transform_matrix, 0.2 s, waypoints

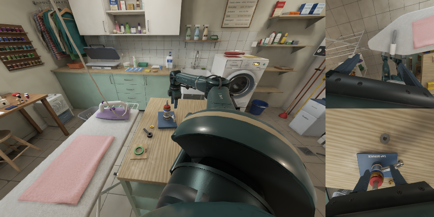R 362 -691 159, 0 0 -100, -73 69 0, 55. L 436 322 427, 0 0 -100, 0 -100 0, 110. Base. Head -58 33. Camera 76 -76 566, 44 -71 -55, -85 -53 0
right matrix: -0.686 -0.728 0.000 0.362 -0.728 0.686 -0.004 -0.691 0.003 -0.003 -1.000 0.159; gripper: 0.055
left matrix: 1.000 0.001 0.000 0.436 0.001 -1.000 0.001 0.322 0.000 -0.001 -1.000 0.427; gripper: 0.110
base: 0.000 0.000 0.000
head: -1.017 0.580

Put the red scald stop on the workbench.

right matrix: -0.723 -0.691 0.000 0.390 -0.691 0.723 -0.004 -0.681 0.003 -0.003 -1.000 0.194
left matrix: 1.000 0.001 0.000 0.436 0.001 -1.000 0.000 0.322 0.000 0.000 -1.000 0.427
